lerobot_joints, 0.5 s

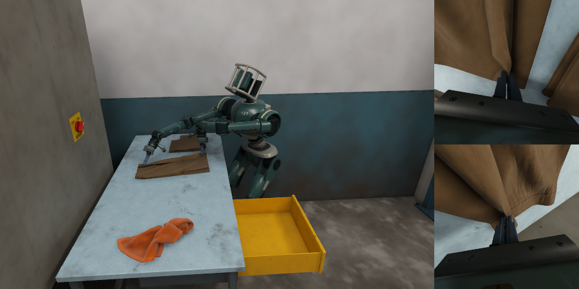R joints 66 32 -62 57 -117 51 -128, 719 -262 833, 62 17 -77, 36 81 47, 3. L joints 92 -22 -103 78 90 -88 72, 319 -162 831, 10 17 -98, -47 -86 -20, 5. Torso joints 322. Base. Camera 1275 1334 1686, -54 -74 -41, -81 59 -1
{"right_j1.pos": 66.2, "right_j2.pos": 32.4, "right_j3.pos": -61.9, "right_j4.pos": 56.7, "right_j5.pos": -117.4, "right_j6.pos": 51.2, "right_j7.pos": -128.4, "right_grip.pos": 2, "left_j1.pos": 91.6, "left_j2.pos": -22.1, "left_j3.pos": -102.9, "left_j4.pos": 78.5, "left_j5.pos": 90.5, "left_j6.pos": -87.8, "left_j7.pos": 71.7, "left_grip.pos": 4, "t1.pos": 322.3, "forward.pos": 0.0, "left.pos": 0.0, "turn_left.pos": 0.0}

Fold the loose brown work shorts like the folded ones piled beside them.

{"right_j1.pos": 66.1, "right_j2.pos": 32.4, "right_j3.pos": -61.9, "right_j4.pos": 57.0, "right_j5.pos": -117.7, "right_j6.pos": 50.6, "right_j7.pos": -128.2, "right_grip.pos": 45, "left_j1.pos": 91.6, "left_j2.pos": -22.3, "left_j3.pos": -103.0, "left_j4.pos": 78.3, "left_j5.pos": 90.6, "left_j6.pos": -88.0, "left_j7.pos": 71.8, "left_grip.pos": 45, "t1.pos": 322.3, "forward.pos": 0.1, "left.pos": 0.1, "turn_left.pos": 0.0}
